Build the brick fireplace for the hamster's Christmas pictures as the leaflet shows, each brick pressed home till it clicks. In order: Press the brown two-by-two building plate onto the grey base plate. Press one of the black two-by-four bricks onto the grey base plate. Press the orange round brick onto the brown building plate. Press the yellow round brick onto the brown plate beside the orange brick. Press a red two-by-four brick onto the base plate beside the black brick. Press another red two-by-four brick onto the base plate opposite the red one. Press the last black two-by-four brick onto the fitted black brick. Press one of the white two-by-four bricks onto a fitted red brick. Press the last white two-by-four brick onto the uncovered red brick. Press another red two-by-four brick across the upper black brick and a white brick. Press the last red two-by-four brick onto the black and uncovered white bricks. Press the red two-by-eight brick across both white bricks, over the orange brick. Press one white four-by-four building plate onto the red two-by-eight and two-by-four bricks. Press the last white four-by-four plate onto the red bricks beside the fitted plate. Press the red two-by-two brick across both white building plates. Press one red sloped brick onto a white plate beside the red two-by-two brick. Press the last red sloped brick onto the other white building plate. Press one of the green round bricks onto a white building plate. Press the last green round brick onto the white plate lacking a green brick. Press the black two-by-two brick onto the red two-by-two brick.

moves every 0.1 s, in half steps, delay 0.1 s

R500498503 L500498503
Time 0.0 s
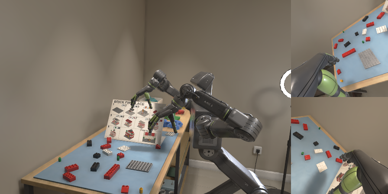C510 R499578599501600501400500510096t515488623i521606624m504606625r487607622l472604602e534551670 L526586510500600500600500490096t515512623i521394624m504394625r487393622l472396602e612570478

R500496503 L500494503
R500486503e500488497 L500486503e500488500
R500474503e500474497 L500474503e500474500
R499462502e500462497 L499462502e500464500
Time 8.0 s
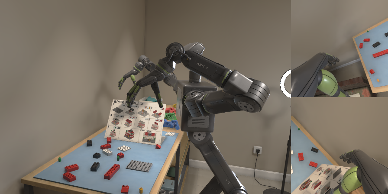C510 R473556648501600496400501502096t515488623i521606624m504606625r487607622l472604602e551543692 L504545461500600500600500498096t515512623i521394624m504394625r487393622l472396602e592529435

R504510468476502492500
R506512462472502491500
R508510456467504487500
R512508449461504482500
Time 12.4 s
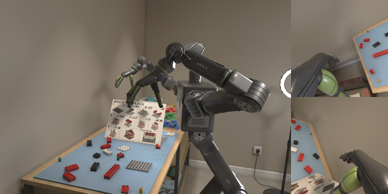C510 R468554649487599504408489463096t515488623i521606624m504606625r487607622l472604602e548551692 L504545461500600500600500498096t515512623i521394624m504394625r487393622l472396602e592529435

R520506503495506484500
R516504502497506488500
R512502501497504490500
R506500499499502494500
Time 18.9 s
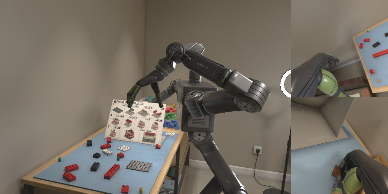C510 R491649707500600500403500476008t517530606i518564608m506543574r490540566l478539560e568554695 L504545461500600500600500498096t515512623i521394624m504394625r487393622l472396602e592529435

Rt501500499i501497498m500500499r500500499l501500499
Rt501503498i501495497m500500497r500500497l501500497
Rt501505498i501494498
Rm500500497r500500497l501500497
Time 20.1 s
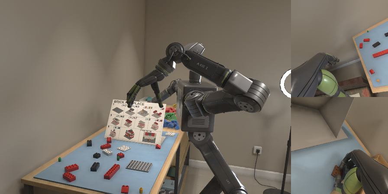C510 R491648707500600500403500476007t518530607i518562608m506543565r490540558l479540552e568554695 L504545461500600500600500498096t515512623i521394624m504394625r487393622l472396602e592529435

R493420487500508500500r499501499l500501499
R487404477500510500500
R483398472500510500500
R479398469501512498500m500501499r500502499l500501499
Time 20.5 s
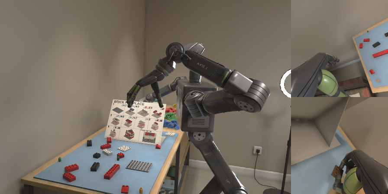C510 R488630704499600500402499481008t518531607i518562608m506544563r490541557l478541551e576549694 L504545461500600500600500498096t515512623i521394624m504394625r487393622l472396602e592529435

R477400467500512497500e522490497
R477400467498512499500
R477402467500512500500
R478402466500512500500
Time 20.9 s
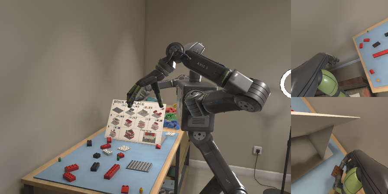C510 R484608697500600500401500490008t518531607i518562609m506545562r490543556l478542551e581545693 L504545461500600500600500498096t515512623i521394624m504394625r487393622l472396602e593529435

R478400466500512500500
R478402463500512500500
R478402460500512500500
R480408450498512499500
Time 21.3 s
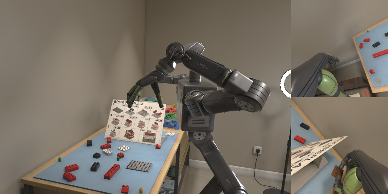C510 R479587689499600500400499499008t518531607i518562609m506545562r490543556l478542551e580545694 L504545461500600500600500498096t515512623i521394624m504394625r487393622l472396602e593529435

R482416438498510499500
R486428426500510500500
R490440414500512500500
R494456405500512500500
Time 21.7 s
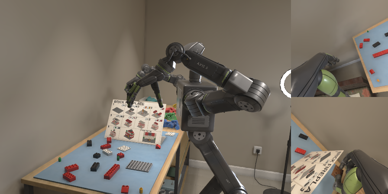C510 R476570675499600500400500507008t518531607i518562609m506545562r490543556l478542551e570548695 L504545461500600500600500498096t515512623i521394624m504394625r487393622l472396602e593529435

R498472398500510500500
R500484394500510500500
R503494394498512499500
R505498395498512499500
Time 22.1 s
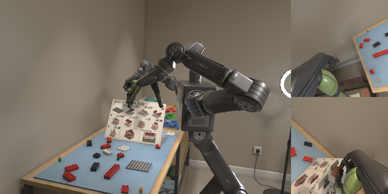C510 R476564653499600500401499515008t518531607i518562609m506545562r490543556l478542551e554551694 L504545461500600500600500498096t515512623i521394624m504394625r487393622l472396602e593529435

R506498394500510500500
R506500394500510500500e398488459
R506500394498508499500e410466456 Le499500502
R506498394498506499500e418448450
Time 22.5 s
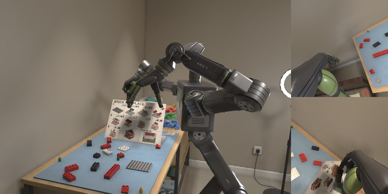C510 R477564629499600500403499523008t518531607i518562609m506545562r490543556l478542551e533552687 L504545461500600500600500498096t515512623i521394624m504394625r487393622l472396602e593529435

R506498394e424440445
R506498394500500500500e433428439
R507500395e441426432
R507500395e445426423
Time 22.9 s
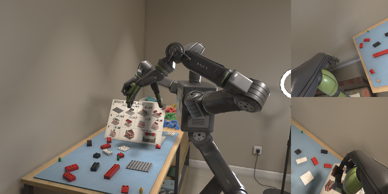C510 R479565606500600500403500524008t518531607i518562609m506545562r490543556l478542551e516539675 L504545461500600500600500498096t515512623i521394624m504394625r487393622l472396602e593529435

R508504398e446444416
R509512399e444468409
R512526401e444488405
R516542409e450500407
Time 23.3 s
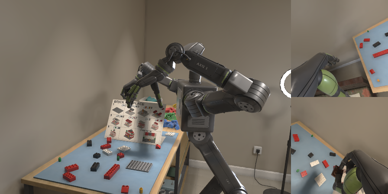C510 R480567583500600500403500525008t518531607i518562609m506545562r490543556l478542551e504527656 L504545461500600500600500498096t515512623i521394624m504394625r487393622l472396602e593529435

R519556419
R521570433
R524582445499500502500
R526588457
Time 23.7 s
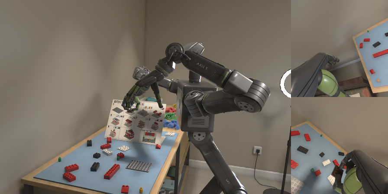C510 R485581566500600500403500525008t518531607i518562609m506545562r490543556l478542551e494529637 L504545461500600500600500498096t515512623i521394624m504394625r487393622l472396602e593529435

R527594465
R526596469
R526596472e487554447
R525596474e492552448
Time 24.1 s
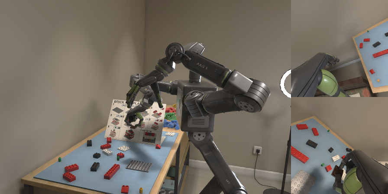C510 R489599559500600500403500525008t518531607i518562609m506545562r490543556l478542551e489541624 L504545461500600500600500498096t515512623i521394624m504394625r487393622l472396602e593529435

R525596474
R526596472
R525596471e504580455
R523594473e513606470
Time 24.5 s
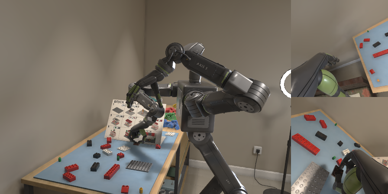C510 R495623551500600500403500525008t518531607i518562609m506545562r490543556l478542551e488554613 L504545461500600500600500498096t515512623i521394624m504394625r487393622l472396602e592529435

R523592477e525626484
R518578486e529608495
R510560493e527580501
R504534498e518546503
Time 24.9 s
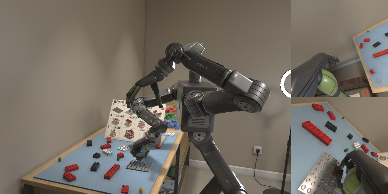C510 R499640547500600500403500525008t518531607i518562609m506545562r490543556l478542551e493578609 L504545461500600500600500498096t515512623i521394624m504394625r487393622l472396602e592529435

R502514501
hold
hold
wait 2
R502498504
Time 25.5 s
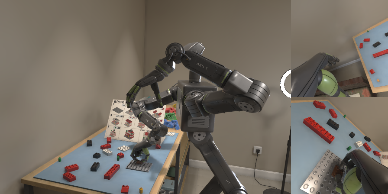C510 R500645546500600500403500525008t518531607i518562609m506545562r490543556l478542551e495583609 L504545461500600500600500498096t515512623i521394624m504394625r487393622l472396602e592529435

R504498505
hold
Rt499505497i502493496
hold
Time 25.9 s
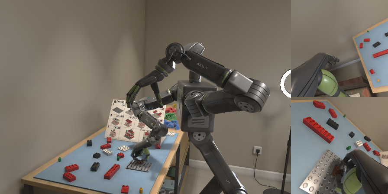C510 R500645547500600500403500525008t518531607i518562609m506545562r490543556l478542551e495584610 L504545461500600500600500498096t515512623i521394624m504394625r487393622l472396602e592529435

hold
R504502498500498500500
R508506496500496500500e508518496
R507508498e512526501
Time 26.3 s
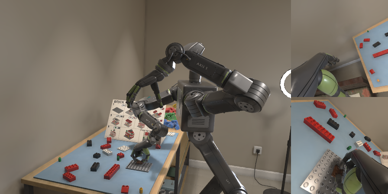C510 R500646546500600500403500524008t517531607i519562608m506545562r490543556l478542551e495584609 L504545461500600500600500498096t515512623i521394624m504394625r487393622l472396602e592529435

R502506501e510520503
R500504503e504510501
hold
hold
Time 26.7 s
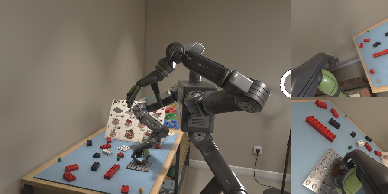C510 R501646546500600500403500523008t517531606i519562608m506545562r490543556l478542551e497588610 L504545461500600500600500498096t515512623i521394624m504394625r487393622l472396602e592529435

hold
R500498503500508500500t501506497i501492496e508512496
R500496503500514500500t501509496i501490495e512522494
R500498503500510500500i501489495
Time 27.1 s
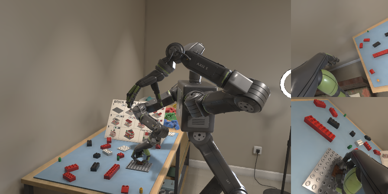C510 R501646546500600500404500527008t517531607i519562608m506545562r490543556l478542551e497589610 L504545461500600500600500498096t515512623i521394624m504394625r487393622l472396602e592529435

R500502503e510518500
R502508501
R503516502i502490495
R504520505i502489495
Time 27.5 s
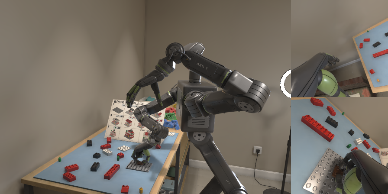C510 R501647546500600500404500529008t516531607i518562608m506545562r490543556l478542551e499592610 L504545461500600500600500498096t515512623i521394624m504394625r487393622l472396602e592529435

R504520505
R504518505
Ri502489496
hold
hold
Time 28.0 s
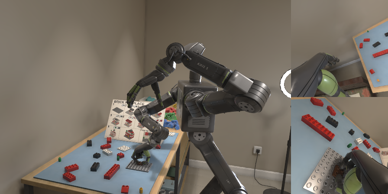C510 R501648546499600499404499530008t516531606i518563607m506545562r490543556l478542551e500593610 L504545461500600500600500498096t515512623i521394624m504394625r487393622l472396602e592529435

R504510505t501505498i501494498
R502504504t499500500i500499500
R500498503t500497501i500502500
R500494503t499496500i499504500
R500490503t500496500
R500486503m500499505r500500503l500499501
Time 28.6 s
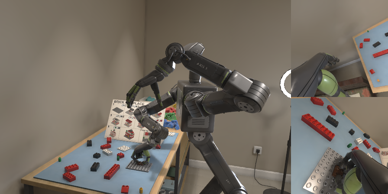C510 R501648546500600500404500529010t516529606i518563607m506545562r490543556l478542551e499593610 L504545461500600500600500498096t515512623i521394624m504394625r487393622l472396602e592529435

R502474501t501499500i500501500m500499506r500500504l501498505
R500460500m500500506r500499504l500498504e490480493
R500452500m500500506r500498506l501499506e481460485
R500452503m500500505r500497504e475450486
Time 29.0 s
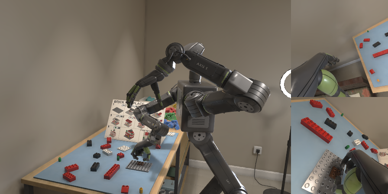C510 R501642546500600500404500529014t517526606i517567607m506544568r490543560l478540554e498591610 L504545461500600500600500498096t515512623i521394624m504394625r487393622l472396602e592529435

R500470503m500499504r500498503l501499504e484466491
Rr500500502l500500502e495486494
R502498501r500500502
Rm500500501l500500501
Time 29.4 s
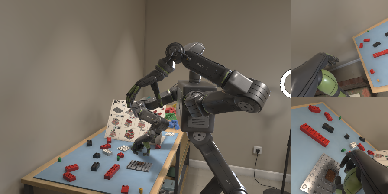C510 R501636546500600500404500529014t517526606i517567607m506543573r490540564l479539559e495583609 L504545461500600500600500498096t515512623i521394624m504394625r487393622l472396602e592529435

B500500501
B495502510
B486505527
B478508544
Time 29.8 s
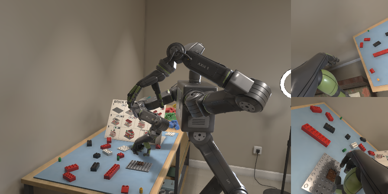C510 R502636544500600500404500527014t517526606i517567607m506543574r490540566l478539560e495583607 L506545459501600500600499500096t515512623i521394624m504394625r487393622l472396602e594529435

B472510556
B469511560
B471510557
B477508546
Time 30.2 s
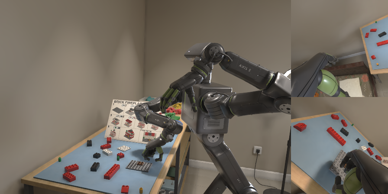C510 R519636527500600500401500511014t517526606i517567607m506543574r490540566l478539560e500584590 L539545444500600500599500517096t515512623i521394624m504394625r487393622l472396602e626529436

B485505530
hold
hold
hold
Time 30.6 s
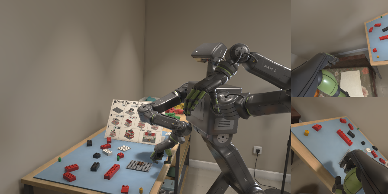C510 R527636522500600500400500504014t517526606i517567607m506543574r490540566l478539560e504583581 L553545440500600500597500524096t515512623i521394624m504394625r487393622l472396602e644529438

hold
hold
hold
hold
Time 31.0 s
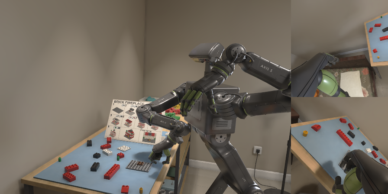C510 R526636522500600500400500504014t517526606i517567607m506543574r490540566l478539560e504584581 L551545440500600500597500524096t515512623i521394624m504394625r487393622l472396602e643529438

hold
hold
hold
R492486507
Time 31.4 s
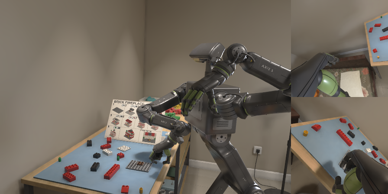C510 R526636522500600500400500504014t517526606i517567607m506543574r490540566l478539560e504584581 L551545440500600500597500524096t515512623i521394624m504394625r487393622l472396602e643529438

R479474514t500503499i500498499m500500499r500500499l500500499e483470512
R454478530500496500500t501501500i500500501m499500500r500500501l501500500e471460541
R429492547500494500500t500503500i500498500m500500499r500500499l501500499e465458572
R415498556500494500500t501505499i501495499m500500497r500500497l501500498
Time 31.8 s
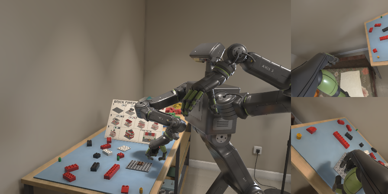C510 R521633525500600500400500503012t517528606i517566607m506543574r490540566l479539559e501579585 L551545440500600500597500524096t515512623i521394624m504394625r487393622l472396602e643529438

R411498558500494500500t500501500i500499500m500500501r500501500l500501500
R413498557500494500500t500498501r500500501l500500501
R413498557500494500500t500497501r500500502
R412498556500494500500e499466587
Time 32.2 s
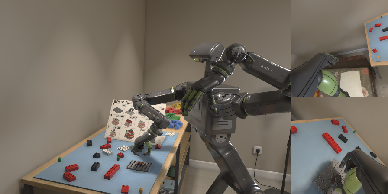C510 R500633538500600500400500497010t517529606i518565607m506543574r490540565l479539559e495571606 L551545440500600500597500524096t515512623i521394624m504394625r487393622l472396602e643529438

R412498556500494500500e504466581
R412498556500494500500e509472574
R413498557500494500500e513476573
R413496557499494502500
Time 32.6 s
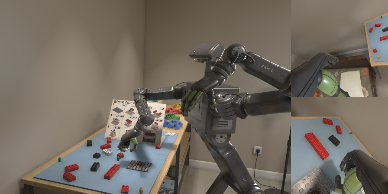C510 R480633550500600500400500493011t517528606i518565608m506543574r490540566l479539560e496564624 L551545440500600500597500524096t515512623i521394624m504394625r487393622l472396602e643529438

R413498557499494502500
R412498556500494500500
R412498556500494500500
R412498559500494500500e513486533
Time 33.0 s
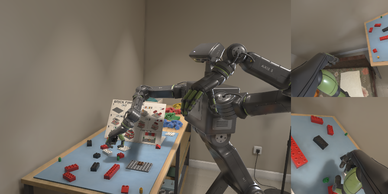C510 R461633562500600500401500488011t517528606i518565608m506543574r490540566l479539560e500561636 L551545440500600500597500524096t515512623i521394624m504394625r487393622l472396602e643529438

R415498558500494500500e509486522
R417500560499494502500e508490519
R420502565499494502500e508496516
R424502570500494500500e506498512
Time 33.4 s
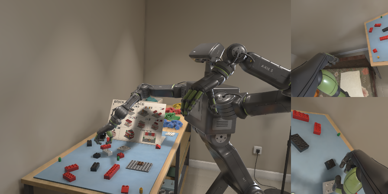C510 R442633574500600500401500483011t517528606i518565608m506543574r490540566l479539560e502559641 L551545440500600500597500524096t515512623i521394624m504394625r487393622l472396602e643529438

R427504573500494500500e504500508
R432508579500494500500e506504509
R437508583499494502500e502504504
R444510586499494502500e504512505
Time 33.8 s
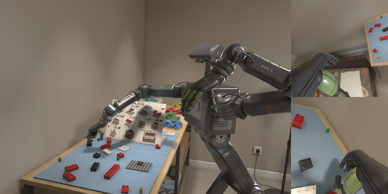C510 R426635590501600500402501479011t517528606i518565608m506543574r490540566l479539560e503559644 L551545440500600500597500524096t515512623i521394624m504394625r487393622l472396602e643529438

R450510588500494500500e502518501
R456514587500494500500e498524496
R458510581500494500500
R471516558502494501500
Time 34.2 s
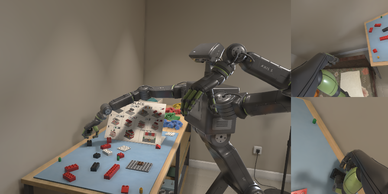C510 R414637609501600499403500475011t517528606i518565608m506543574r490540566l479539560e503562644 L551545440500600500597500524096t515512623i521394624m504394625r487393622l472396602e643529438

R485518533
R493510515
hold
hold
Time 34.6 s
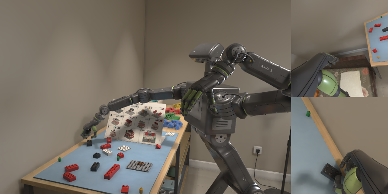C510 R411641616500600500404500473011t517528606i518565608m506543574r490540566l479539560e503567641 L551545440500600500597500524096t515512623i521394624m504394625r487393622l472396602e643529438

hold
hold
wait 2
R503498500
hold
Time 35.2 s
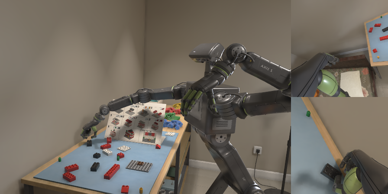C510 R411640616500600500404500473011t517528606i518565608m506543574r490540566l479539560e503567641 L551545440500600500597500524096t515512623i521394624m504394625r487393622l472396602e643529438

hold
hold
R504510495
R506522492499498502500
R505524494
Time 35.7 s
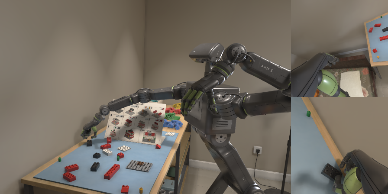C510 R411641615500600500404500473011t517528606i518565608m506543574r490540566l479539560e503567641 L551545440500600500597500524096t515512623i521394624m504394625r487393622l472396602e643529438

R503520500
R503512500
hold
hold
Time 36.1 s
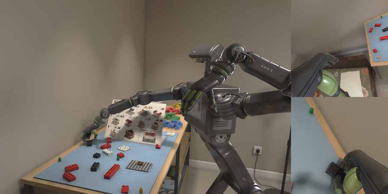C510 R411646614500600500404500472011t517528606i518565608m506543574r490540566l479539560e503570639 L551545440500600500597500524096t515512623i521394624m504394625r487393622l472396602e643529438

R502498501t500505500i500495500
hold
hold
Rt500499499i500499499
Rt500501498i500497498m500500498r500500499l500500499
